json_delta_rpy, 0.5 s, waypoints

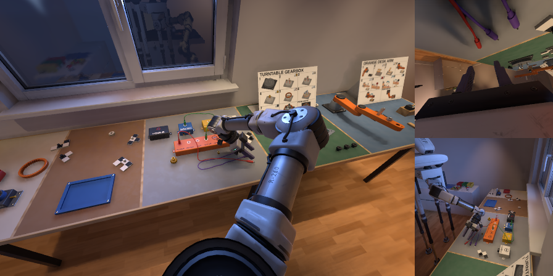R 779 -105 830, 0 -77 -64, 100 0 0, 44. Base. Head 10 44. Camera 251 14 1409, 71 12 -69, 17 -98 0

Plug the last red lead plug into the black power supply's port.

{"arm": {"position": {"x": -1.3, "y": 0.9, "z": -43.4}, "grip": 0.22}, "head": {"pan": 0.1, "tilt": 0.0}}
